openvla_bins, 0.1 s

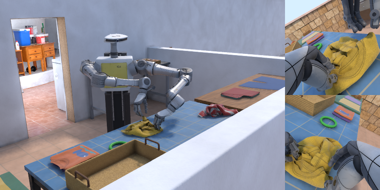R 9 134 2080, 27 94 22, -68 35 -65, 35, tips 14 25 134, 25 76 135, 6 77 136, -11 77 131. L 109 226 2001, -22 94 28, 85 4 52, 0, tips 19 -52 130, 23 -64 136, 6 -59 135, -11 -54 132. Base. Camera 810, -3 -96 -28

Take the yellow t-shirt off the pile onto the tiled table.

128 133 129 128 129 128 87 128 128 128 128 128 128 128 128 128 128 128 128 128 128 128 128 128 128 0 128 128 128 128 128 128 128 128 128 128 128 128 128 128 128
